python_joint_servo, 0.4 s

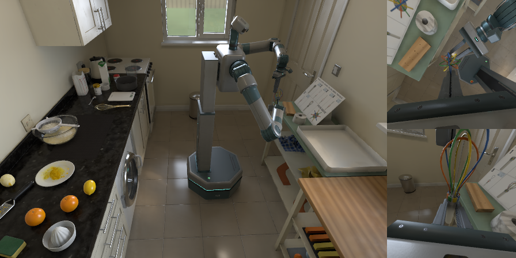R joints 25 50 -59 126 -124 28 -11, 469 -44 14, 33 84 -43, 93 -36 0, 24. L joints 96 14 -93 119 -85 86 52, 445 -21 164, 0 0 -100, -78 -62 0, 2. Torso joints 796. Base. Camera -370 -1618 950, 7 81 -58, 100 -8 2
right.servo_j([0.436, 0.878, -1.031, 2.197, -2.164, 0.485, -0.193])
right.gripper.move(0.024)
left.servo_j([1.679, 0.250, -1.621, 2.070, -1.490, 1.499, 0.914])
left.gripper.move(0.002)
torso.move(0.796)
base.move(0.000, 0.000, 0.000)

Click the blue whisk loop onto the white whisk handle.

right.servo_j([0.435, 0.878, -1.031, 2.198, -2.164, 0.483, -0.193])
right.gripper.move(0.014)
left.servo_j([1.669, 0.249, -1.630, 2.068, -1.502, 1.496, 0.913])
left.gripper.move(0.000)
